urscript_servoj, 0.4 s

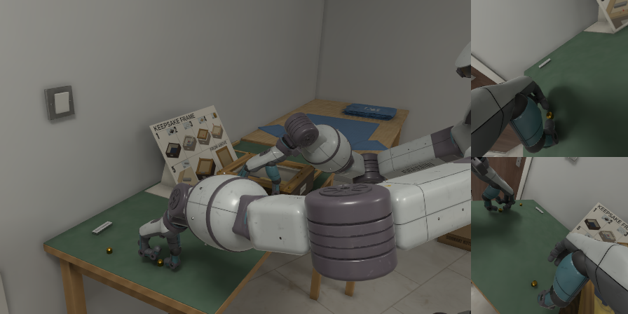R joints 84 14 -53 109 29 -97 45, 714 113 98, 0 1 -100, 95 31 0, 75, tips 21 11 153, 30 105 155, 5 106 154. L joints 124 67 -109 93 63 -41 44, 817 469 9, 1 0 -100, -100 -5 -1, 14, tips 24 -34 133, 26 -83 135, 8 -54 93. Torso joints 368. Base. Camera 200 1128 637, 48 -81 -34, -85 -52 3
servoj([1.4716, 0.2507, -0.9219, 1.9045, 0.5040, -1.7014, 0.7867]) # right
rq_move(95) # right
set_thumb([0.021, 0.011, 0.153]) # right
set_index([0.030, 0.105, 0.155]) # right
set_middle([0.005, 0.106, 0.154]) # right
servoj([2.1557, 1.1654, -1.9088, 1.6202, 1.1067, -0.7145, 0.7689]) # left
rq_move(225) # left
set_thumb([0.024, -0.034, 0.133]) # left
set_index([0.026, -0.083, 0.135]) # left
set_middle([0.008, -0.054, 0.093]) # left
set_torso([0.368])
set_base([0.000, 0.000, 0.0000])

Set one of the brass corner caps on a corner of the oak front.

rq_move(94) # right
set_middle([0.006, 0.106, 0.154]) # right
servoj([2.1484, 1.1635, -1.9086, 1.6173, 1.1012, -0.7087, 0.7730]) # left
